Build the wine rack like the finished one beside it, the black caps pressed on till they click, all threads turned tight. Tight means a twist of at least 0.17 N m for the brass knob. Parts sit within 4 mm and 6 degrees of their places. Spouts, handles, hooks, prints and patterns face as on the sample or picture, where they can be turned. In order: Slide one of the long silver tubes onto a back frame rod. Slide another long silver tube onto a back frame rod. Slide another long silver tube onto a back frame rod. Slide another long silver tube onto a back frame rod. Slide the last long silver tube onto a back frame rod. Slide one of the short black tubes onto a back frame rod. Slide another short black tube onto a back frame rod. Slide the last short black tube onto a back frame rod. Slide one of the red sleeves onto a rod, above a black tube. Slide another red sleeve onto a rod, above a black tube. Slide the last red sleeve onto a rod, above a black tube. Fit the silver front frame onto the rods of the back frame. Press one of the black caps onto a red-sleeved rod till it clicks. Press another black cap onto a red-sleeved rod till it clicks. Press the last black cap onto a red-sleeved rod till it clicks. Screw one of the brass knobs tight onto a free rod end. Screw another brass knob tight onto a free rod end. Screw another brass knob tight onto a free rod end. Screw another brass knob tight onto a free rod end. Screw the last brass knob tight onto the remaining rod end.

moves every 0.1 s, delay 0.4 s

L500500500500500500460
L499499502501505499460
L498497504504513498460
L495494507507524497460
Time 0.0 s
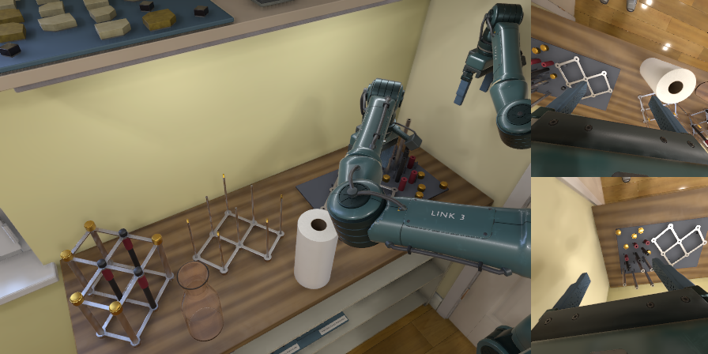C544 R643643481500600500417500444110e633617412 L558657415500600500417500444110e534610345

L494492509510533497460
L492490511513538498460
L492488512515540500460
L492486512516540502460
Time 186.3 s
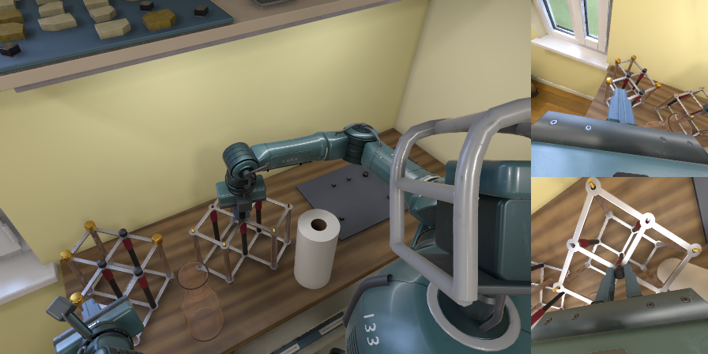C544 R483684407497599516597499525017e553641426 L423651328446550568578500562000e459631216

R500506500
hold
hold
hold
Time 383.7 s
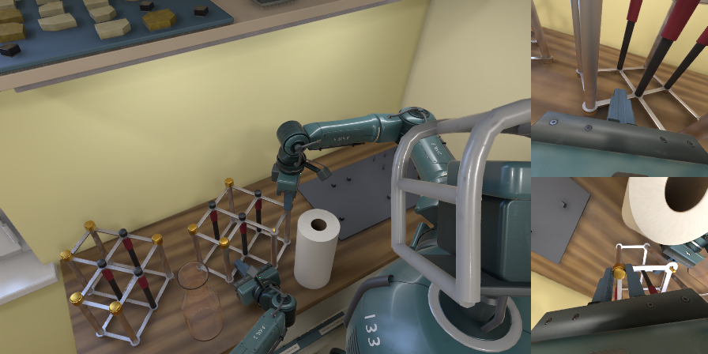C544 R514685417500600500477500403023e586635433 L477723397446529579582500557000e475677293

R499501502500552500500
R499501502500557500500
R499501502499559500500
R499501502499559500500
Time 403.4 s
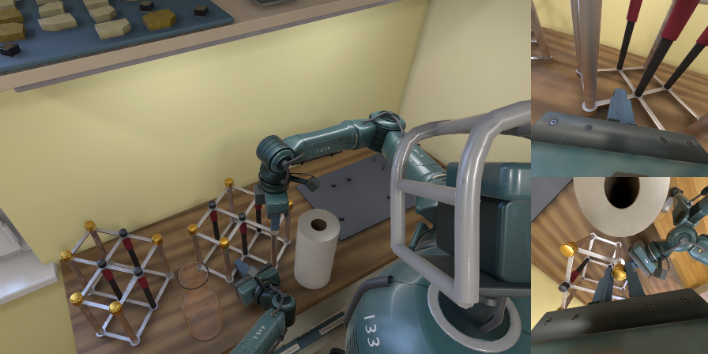C544 R503679396501600499513499401023e568636431 L477723397446529579582500557000e474677293

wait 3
R501503501502500492500
R502506502503500485500e477490494
R502507501503500482500e473486492
R502506502503500485500e478485493
R501506501502499492500e488490496
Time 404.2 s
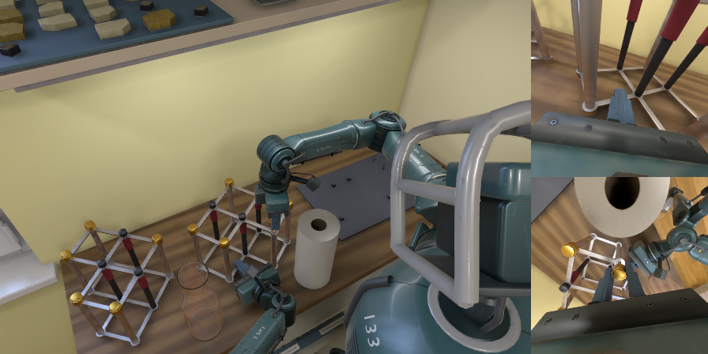C544 R504679396504600500512499401023e566636431 L477723397446529579582500557000e474677293

R500508501e496494499
R500512501500500500500
R500519501
R500520501
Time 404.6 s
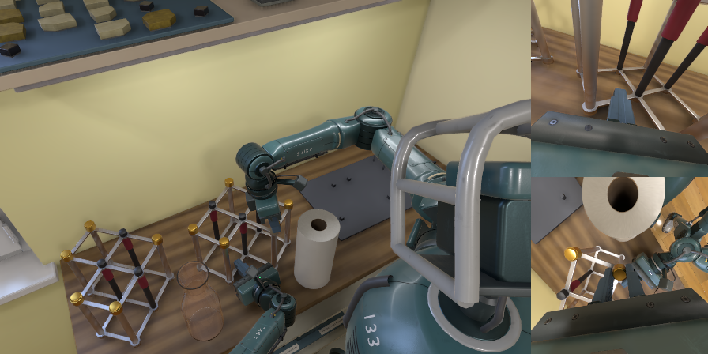C544 R505682397524597503513500401023e558631428 L477723397446529579582500557000e474677293

hold
hold
R500505501
R500498501
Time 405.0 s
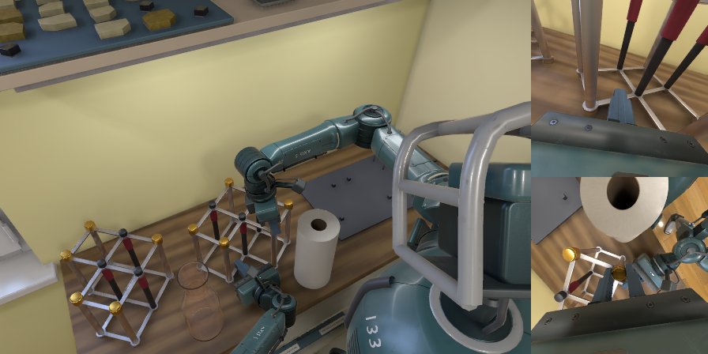C544 R505684397524597503513500401023e557631428 L477723396446529579582500557000e475677293

R500493501
R500489501
R500492501
hold
hold
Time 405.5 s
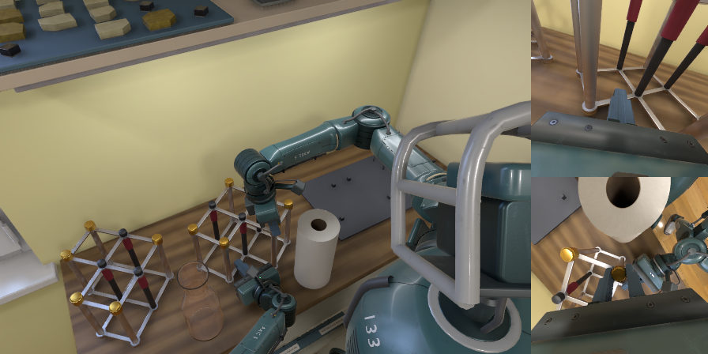C544 R505684397525597503513500401023e558630428 L477723397446529579582500557000e474677293

R499500500
R499501500500500498500
R499502500501500494500e489494495
R499504500501500490500e485489493
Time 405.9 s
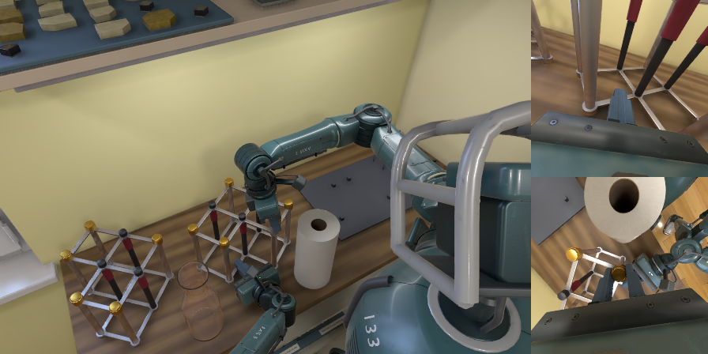C544 R505681397524597503513500401023e558629429 L477723397446529579582500557000e474677293

R499509500501500492500
R499514501
R500512501
hold
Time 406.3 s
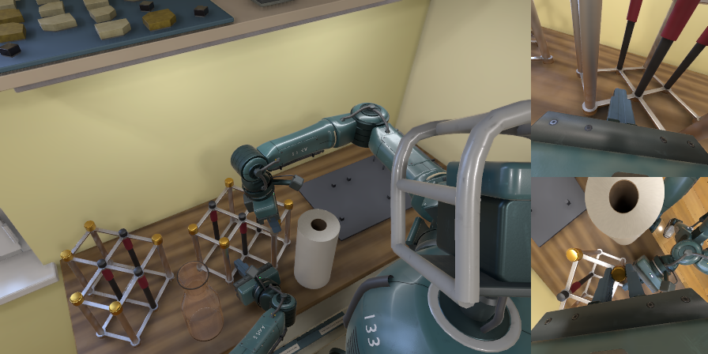C544 R505681397532595504513500401023e554627427 L477723397446529579582500557000e474677293

hold
R500506501500500500516
hold
hold
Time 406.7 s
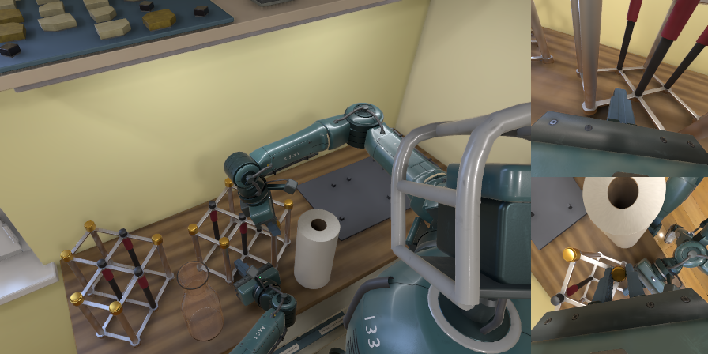C544 R505684397535594504513500401023e552628426 L477723396446529579582500557000e474677293

hold
R499500500
hold
hold
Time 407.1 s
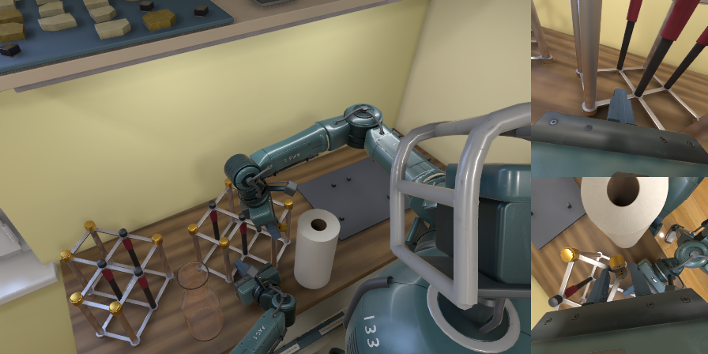C544 R505686397535594505513500401039e553628426 L477723397446529579582500557000e474677293

hold
R498493500499500506497
R497486500498500512497
R498486501497500516500
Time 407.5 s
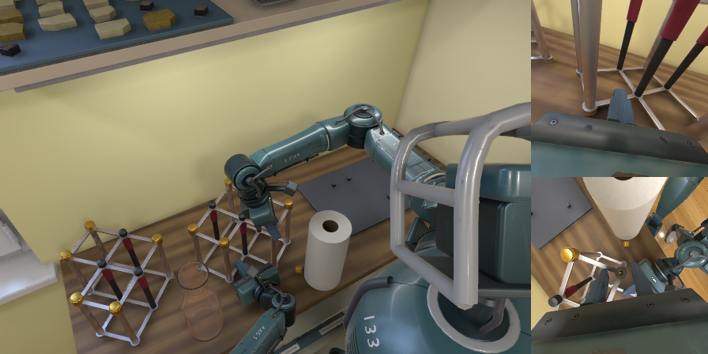C544 R505685397535594505513500401039e552628426 L477723397446529579582500557000e474677293

R499493501497500516500
R498506500497500515500
R497514500497500514500
R498513500498500509500
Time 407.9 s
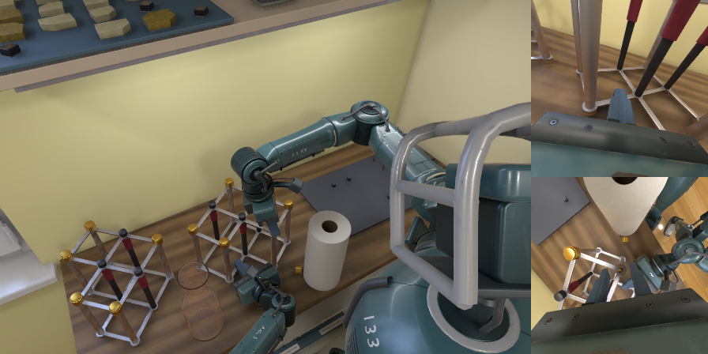C544 R504681397521598503513500401036e559627429 L477723397446529579582500557000e474677293

R499505501499500504500
hold
hold
R499501500500500500482
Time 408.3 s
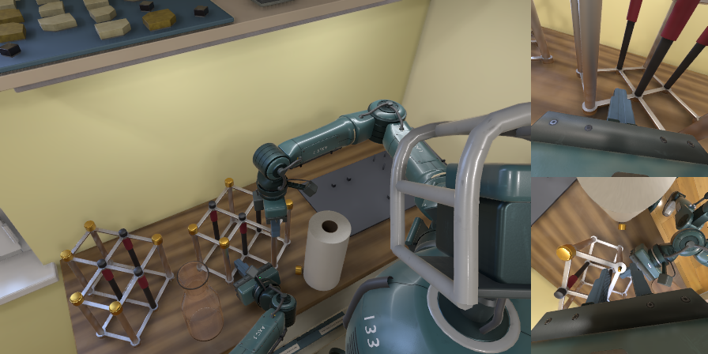C544 R504684396502600500512500401036e568629431 L477723397446529579582500557000e474677293

hold
hold
hold
hold
hold
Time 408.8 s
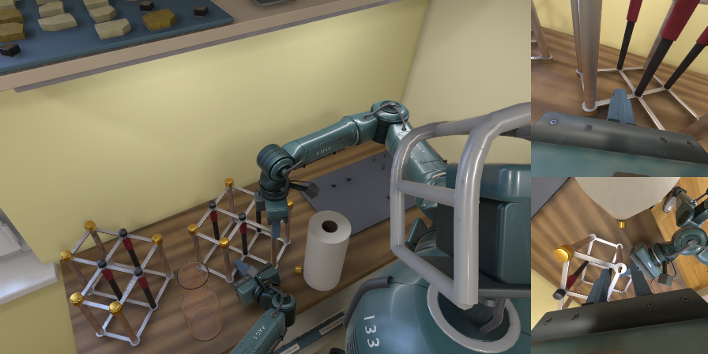C544 R503685396501600500512500401031e568630432 L477723397446529579582500557000e474677293

R499501501500516500500
R499501501500533500500
R500501501500547499500e500496500
R500501500500553499500
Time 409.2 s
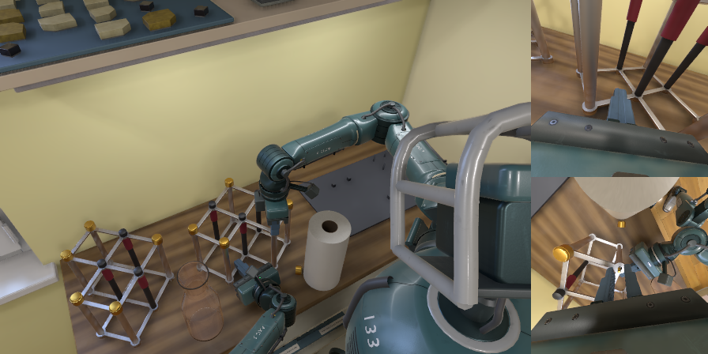C544 R503685396501600500513500401018e568630432 L477723397446529579582500557000e474677293

R499500500500558500500
R499501501500559500500
R500501501500559500500
R500500501500558500500
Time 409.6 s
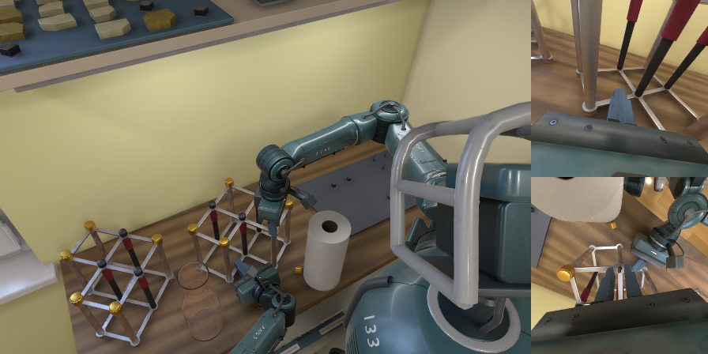C544 R503685396502600500455501411018e568629431 L477723397446529578582500557000e474677293

R499500500500558500500e500498500
R499501501500559500500
R499501500500559500500
R500501501500559500500
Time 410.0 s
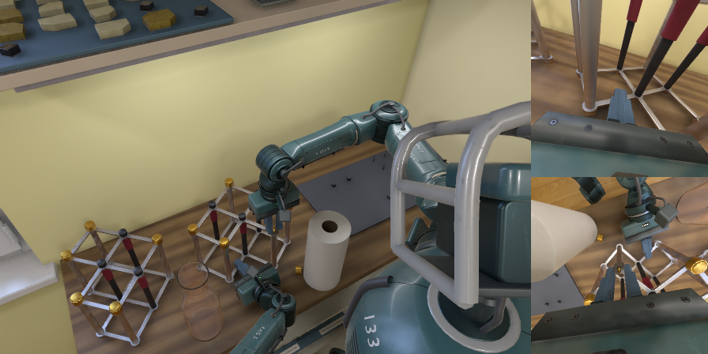C544 R504685396502600500404502474018e568629431 L477723397446529579582500557000e474677293

R500500501500559500500e501497500
R499501501500559500500
R499500500500558500500
R499501500500558500500
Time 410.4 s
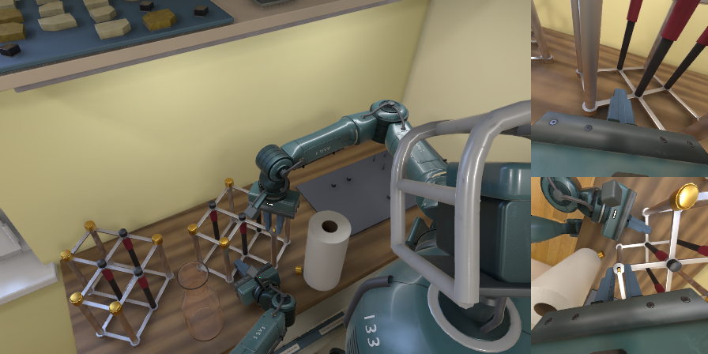C544 R503685396502600500416501554018e568629431 L477723397446529579582500557000e474677293

R500501501500558500500
R500501501500559500500e499497499
R500500501500559500500
R499500500500559500500
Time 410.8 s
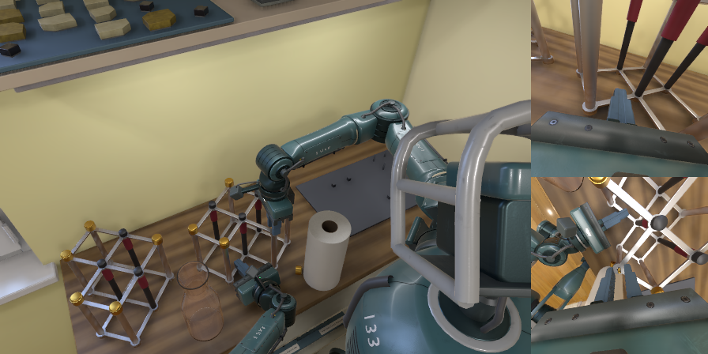C544 R503685396501600500483501599018e568629431 L477723397446529579582500557000e474677293

R499501500500558500500
R499501500500558500500
R499501501500559500500e500499500
R500501501500559500500
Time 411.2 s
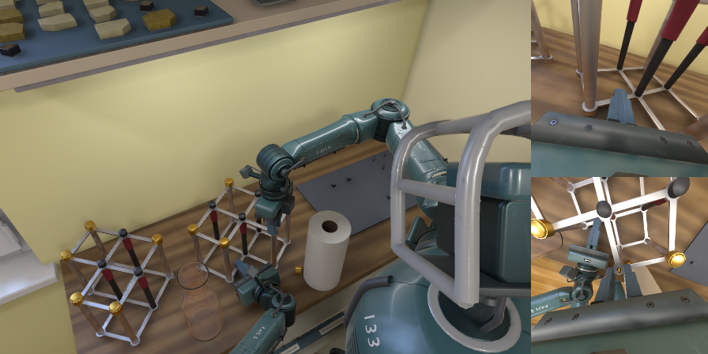C544 R503685396501600500562500578018e568628432 L477723397446529579582500557000e474677293

R500501501500559500500
R500501500500557499500e500497500
R499500501500551500500
R499500501500542500500
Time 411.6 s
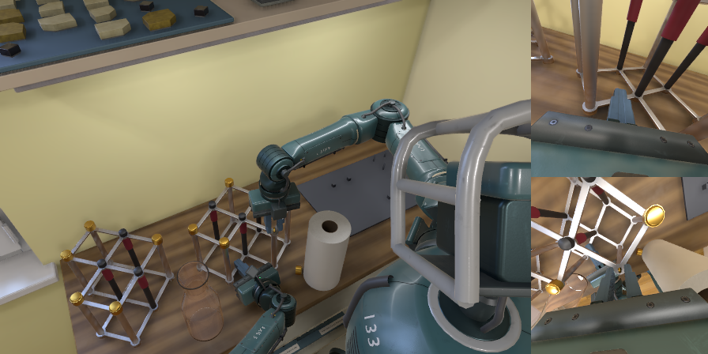C544 R503685396501600500600499506018e568628432 L477723397445529578582500557000e475677293

R499500500499525500500
hold
R499501500
hold
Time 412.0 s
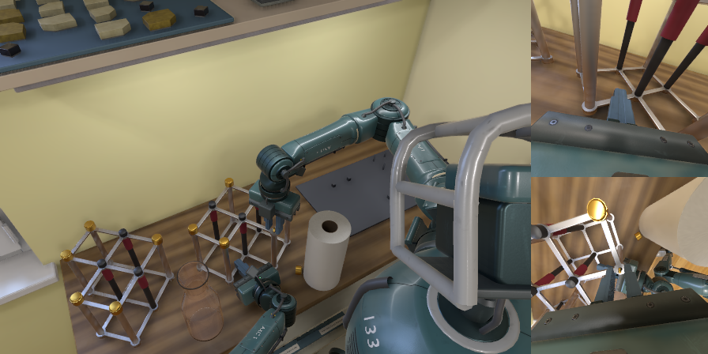C544 R503685396501600500579499439018e568628431 L477723397446529579582500557000e474678293

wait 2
R501488501500499500540
R503475500500496500540
R507467500499489501540
R512469499498480501540
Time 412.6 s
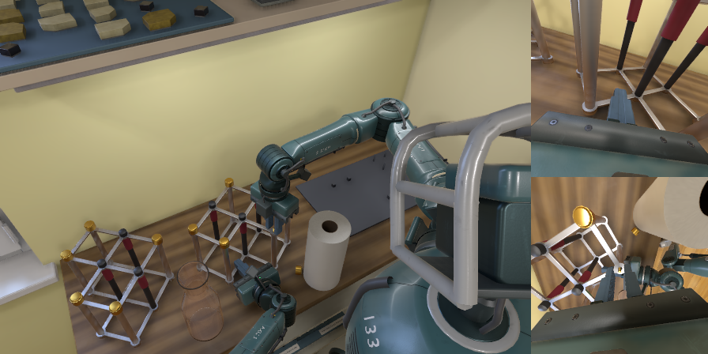C544 R503685396501600500574499432018e568628431 L477723397446529579582500557000e474677293

R519480498497472501540
R523493496496466501540
R525500497495464501540
R525501497495463501540e523502502
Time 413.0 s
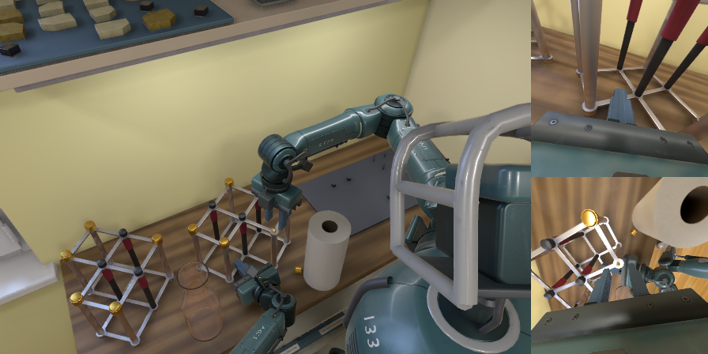C544 R506674396500600499580499441040e572624432 L477723397446529579582500557000e474677293

R525500496496463500538
R525500496496463500500
R526501497495463498500
R526501498495462498500
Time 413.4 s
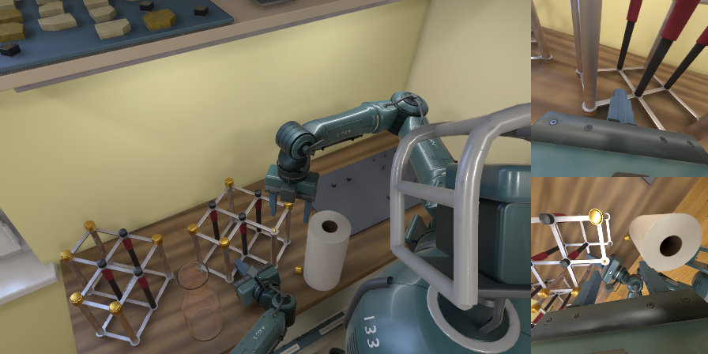C544 R515671394500600493599499485076e582625433 L477723397446529579582500557000e474677293

R526500497496463497500
R526500497497464497500
R521502499497471497500
R514504500498479498500
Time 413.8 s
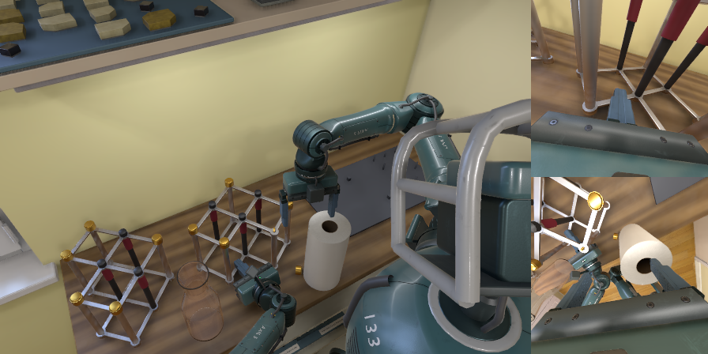C544 R526671392506599487593499537109e589626433 L477723397446529579582500557000e475677293

R507504500499489499500
hold
hold
hold
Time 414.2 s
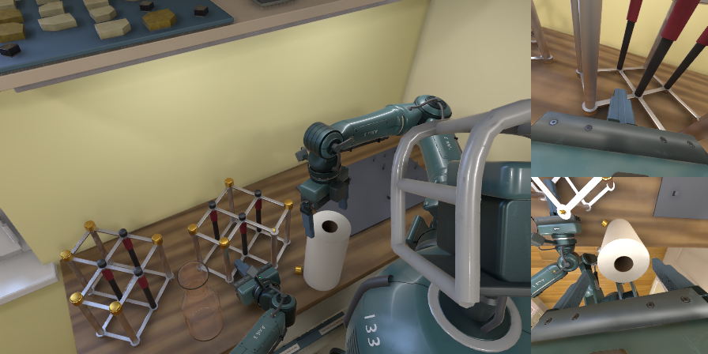C544 R536671390515598487567500575109e592627433 L477723397446529579582500557000e475677293

hold
R499506501
R499512502
R500519502
R500523501
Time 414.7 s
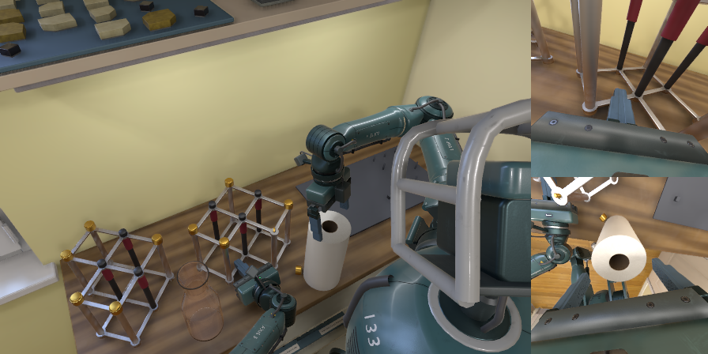C544 R537671390516598487562500579109e593628433 L477723397446529579582500557000e475677293

R500524501
R499522501e500503500
R499517501
R499512501
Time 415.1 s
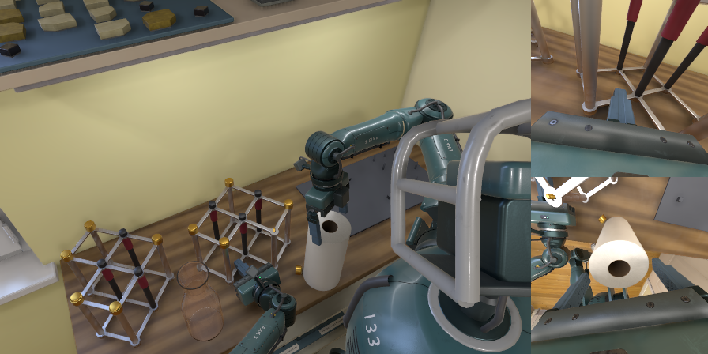C544 R537678391516598487562500579109e593630433 L477723397446529579582500557000e475677293

hold
hold
R499501500
hold
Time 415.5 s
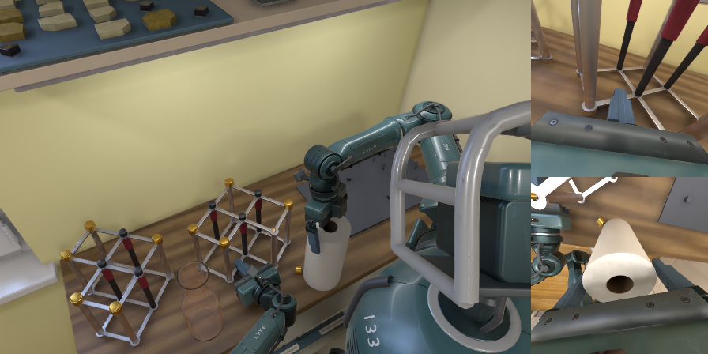C544 R537685391516598487562500579109e594631433 L477723397446529579582500557000e474677293

R499501500500500499497
R500500501500500499497
R500500501500500500497
hold
R499500500500500500497
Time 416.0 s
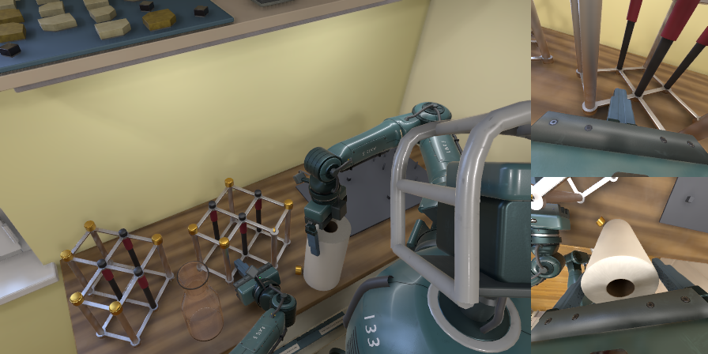C544 R537686390517598487562500579107e593631433 L477723397446529579582500557000e474677293

hold
R499501501500500500497
hold
R499501501500500500497
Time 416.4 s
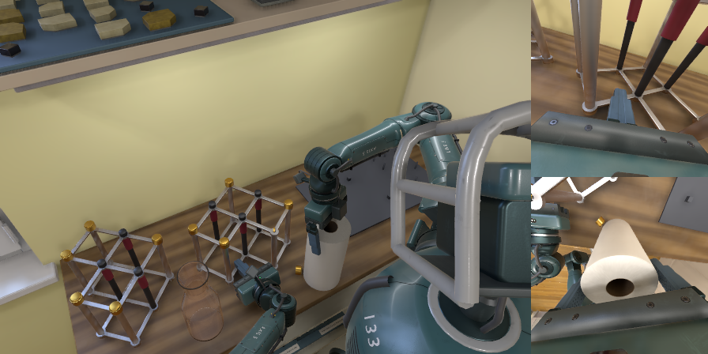C544 R537686391517598488562499579101e593631433 L477723397446529579582500557000e474677293

hold
R499501500500500500497
R500501500500500500497
R500501501500500500497
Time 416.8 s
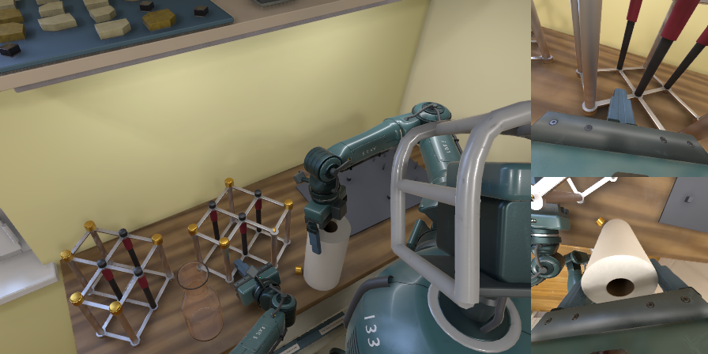C544 R537686391517598488562499579098e593631433 L477723397446529579582500557000e474677293

R499501501500500500497
hold
R499500501500500499497
R500496502500500500497
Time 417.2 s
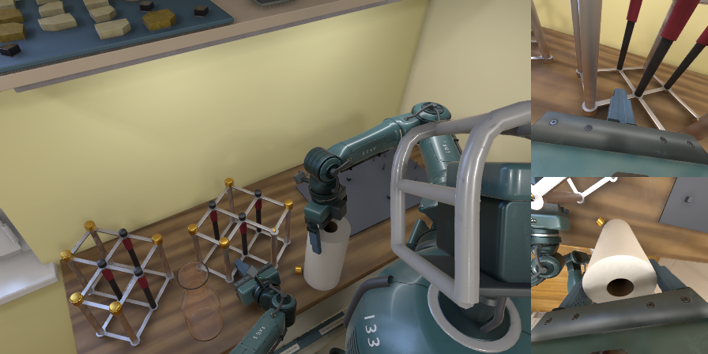C544 R537686391517598488562499579095e593631433 L477723397446529579582500557000e474677293

R500491504500500500497
R501487513500500500497
R502487525500500500497
R504490535500500500497
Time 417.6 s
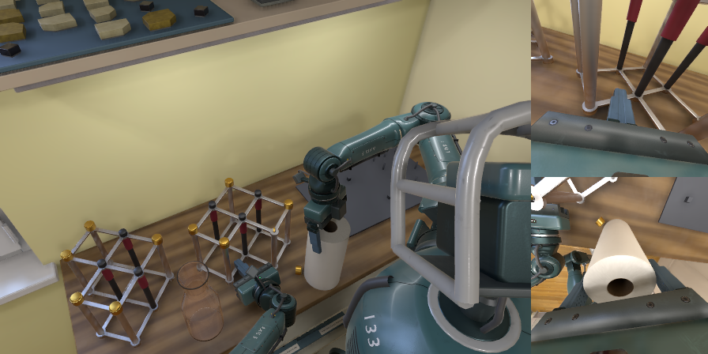C544 R537685391517598488562499579094e593631433 L477723397446529579582500557000e474677293

R505495540500500500497
R503499543500500500497
R501501543
R495501543
